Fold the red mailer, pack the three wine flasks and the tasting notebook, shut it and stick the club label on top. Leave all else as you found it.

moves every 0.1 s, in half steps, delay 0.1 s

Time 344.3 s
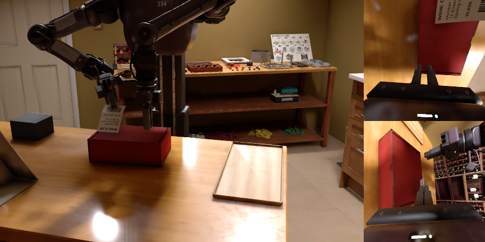C518 R447593569533542415492412454000e357547656 L473602543501600500519499598013e532497572

R523498492
hold
hold
hold
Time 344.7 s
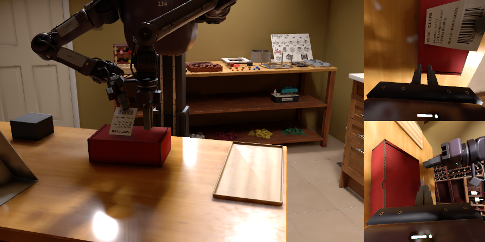C518 R452593566533542415492412454000e359549654 L473602543500600500519500598013e533497572

hold
hold
hold
hold
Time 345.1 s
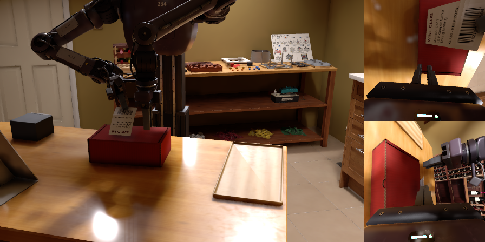C518 R452593566533542415492412453000e359549654 L473602543500600500519499598013e532498572

R502500504
hold
hold
R502498502
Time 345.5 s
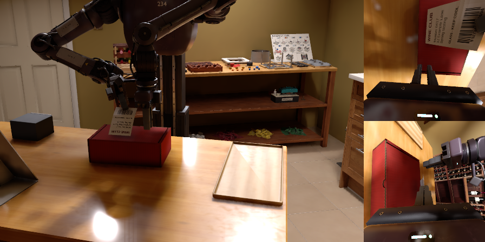C518 R452593566533542415492412453000e359549654 L473602543500600500519499598013e532497572

hold
R502508504
R502526504
R503536510498500500500 L485502509
R505538518494500502500 L458510521
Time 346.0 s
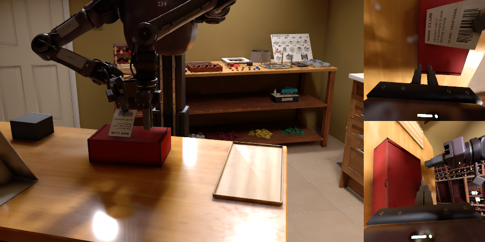C518 R452597566533542415492412454000e360551655 L473602543500600500519500598013e531498572

R504538522490500503500 L434518532
R503538520488500503500 L419520539
R503534516488500501500 L421522539
R503524510492500501500 L438524532498500502500
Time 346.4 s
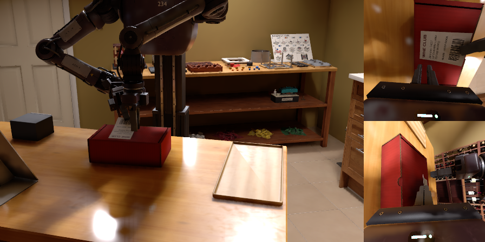C518 R453606570533536413494408460000e364557657 L457606549501600501519499598013e518503572

R504514506e507506492 L460526523500498502500
R504506504 L485532511506498500500
L502528502506498498500e480516503
hold
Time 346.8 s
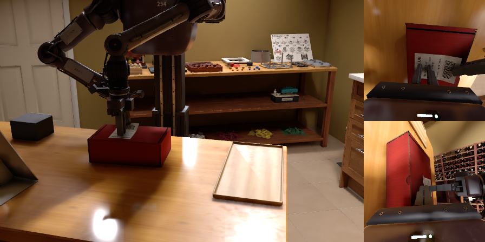C518 R453609571533533412494407463000e364558656 L449612553501600503518497598013e511507573

R504500502500500500500 L504512502496500502500
L504512500486500503500
R504500502500500500512 L504510502484500503500
hold
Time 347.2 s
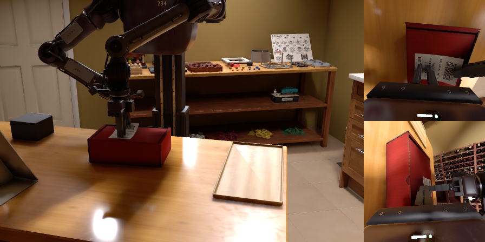C518 R453609571532533411494407463000e365558656 L449612553499600495518505598013e513506573

hold
hold
hold
hold
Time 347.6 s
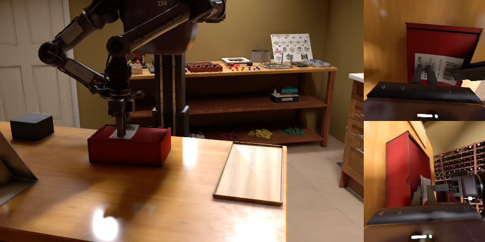C518 R453609571533533411494407463012e365558656 L449612553499600495518506598013e513506573

R501494514
R499484538
R478472551 L506502504
R445462546 L505490508
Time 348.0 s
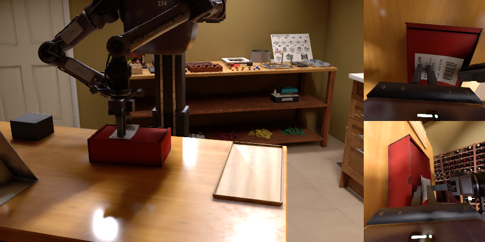C518 R451606578532533412494407463012e362555660 L449612553499600494518506598013e513506573

R415452536 L510484529502500500500
R394448531 L514486561508500499500
R384448526510502503540 L516500563512500497500
R382452520528506506540 L511516537510498499500
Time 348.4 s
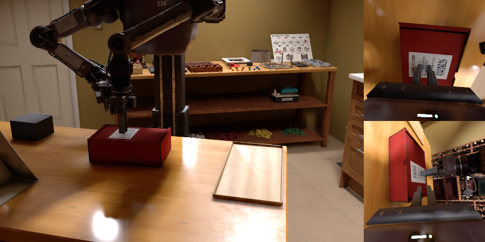C518 R428595585532536412494409460012e350530675 L451611563500600500518500598013e516506572

R387458514540510507540 L505520512508500499500
R395466511542510507540 L504512502
R417478510534508506528 L504508500496500502500
R457492507518506503500 L504508500486500503500
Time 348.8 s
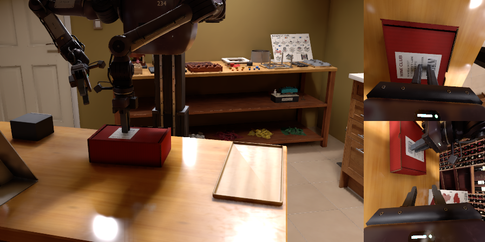C518 R405587587524561424495423437059e351504692 L452612565500600502517498598013e516507572

R490500503506502502500 L504508500484500503500
R502500500
L504500502e496492502
L506488506
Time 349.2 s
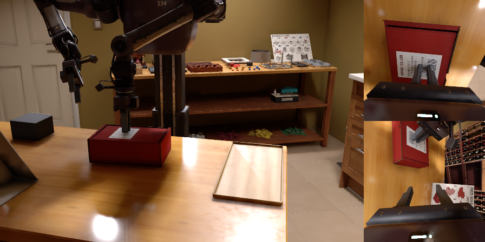C518 R404587587522563425495424435060e351503693 L452612565499600495517506598013e517506572

L507480517502500500500
L508484529508500499500
L510500533512500497500
L504518522510500499500
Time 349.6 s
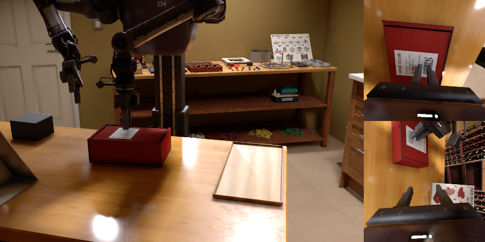C518 R404587587522563425495424435060e351503693 L453610569500600499517501598013e518505572

L501522510508500499500
L502512502
L502506502496500502500
L502506502486500503500
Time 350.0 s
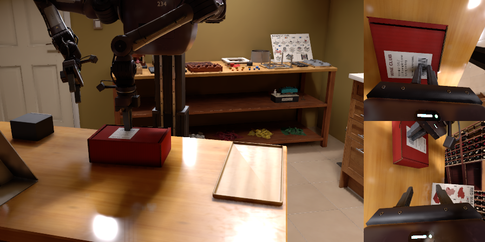C518 R404587587522563425495424435060e351503693 L453613571500600502517498599013e517507572

L502506502484500505500
hold
L502496502498500500500
L502476500
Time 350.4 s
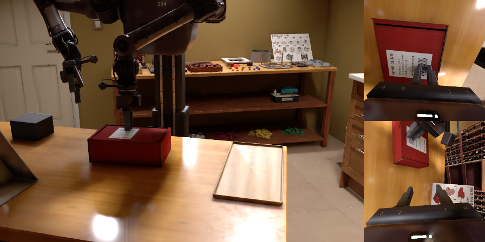C518 R404587587522563426495424435060e351503693 L453613571499600495517506598013e518506572

L514448495498500500540
L541424483498500500540e548446499
L570416473500500500540e576440501
L595424466500500502540e600450505
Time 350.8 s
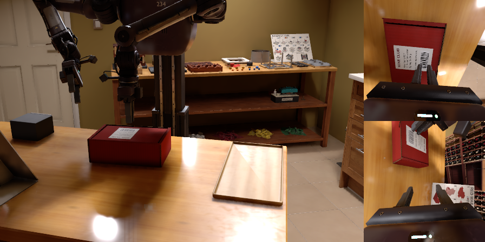C518 R403587587523563425495424435060e351503693 L458600568499600494517506598013e528496572

L605442467500500500540e601462511
L598462471500500500536e589474516
L571478481
L533490492
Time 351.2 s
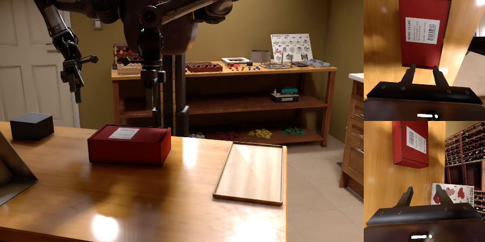C518 R404587587522563426495424435060e351503693 L481589561498600493517507598053e549490576

L508498501
L500500502500500498500
hold
hold
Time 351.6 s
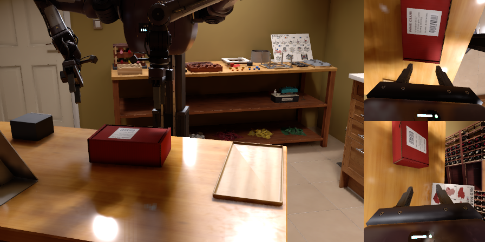C518 R403587587522563426495424435060e351503693 L481588560499600494517506598060e549490576

hold
hold
hold
hold
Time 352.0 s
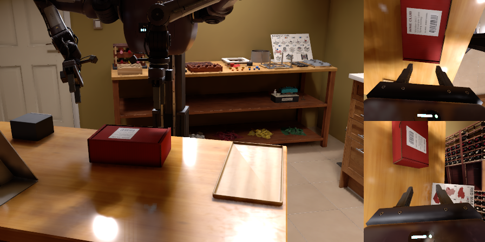C518 R404587587522563425495424435060e351503693 L481588560499600494517506598060e549490576

hold
hold
hold
hold
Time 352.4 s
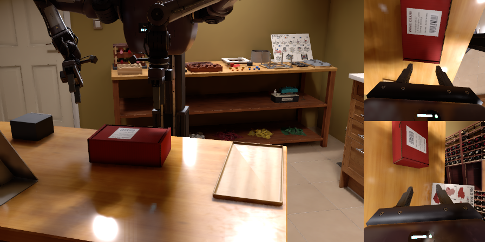C518 R403587587522563425495424435060e351503693 L481588560499600494517506598060e549490576

hold
hold
hold
hold
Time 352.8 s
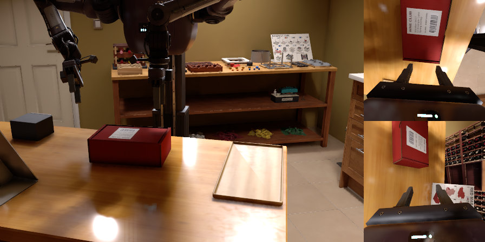C518 R404587587522563425495424435060e351503693 L481588560499600494517506598060e549490576

hold
hold
hold
hold
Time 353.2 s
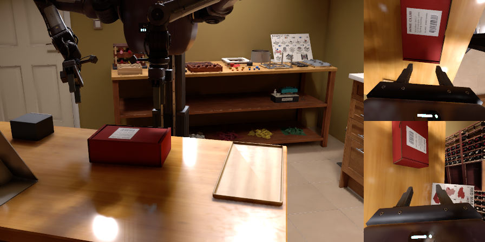C518 R404587587522563425495424435060e351503693 L481588560499600494517506598060e549490576

done
